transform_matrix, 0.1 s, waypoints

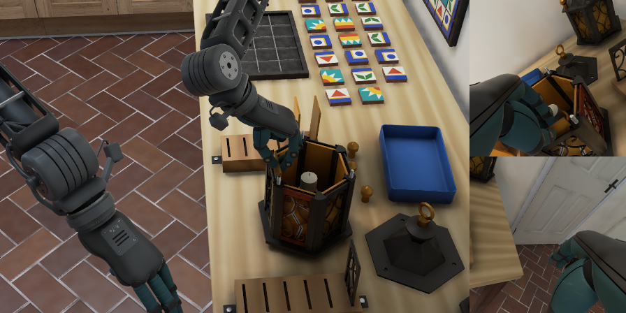R 265 -260 1005, 1 0 -100, 98 17 1, 96, tips 15 -12 123, 21 106 124, 4 106 125, -13 107 122. L 174 77 978, 0 0 -100, -55 -83 0, 0, tips 16 -48 121, 23 -62 125, 6 -63 125, -10 -42 56. Base. Camera 733 -498 1752, -55 47 -69, 65 76 0
right matrix: -0.172 0.985 0.009 0.265 0.985 0.172 0.003 -0.260 0.002 0.009 -1.000 1.005; gripper: 0.096; thumb: 0.015 -0.012 0.123; index: 0.021 0.106 0.124; middle: 0.004 0.106 0.125; ring: -0.013 0.107 0.122
left matrix: 0.832 -0.555 0.003 0.174 -0.555 -0.832 -0.003 0.077 0.004 0.001 -1.000 0.978; gripper: 0.000; thumb: 0.016 -0.048 0.121; index: 0.023 -0.062 0.125; middle: 0.006 -0.063 0.125; ring: -0.010 -0.042 0.056
base: 0.000 0.000 0.000

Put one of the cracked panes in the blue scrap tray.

left matrix: 0.838 -0.545 0.000 0.174 -0.545 -0.838 -0.007 0.077 0.004 0.006 -1.000 1.038; thumb: 0.017 -0.057 0.118; index: 0.023 -0.057 0.123; middle: 0.006 -0.058 0.123; ring: -0.010 -0.043 0.056
base: 0.000 0.000 -0.001
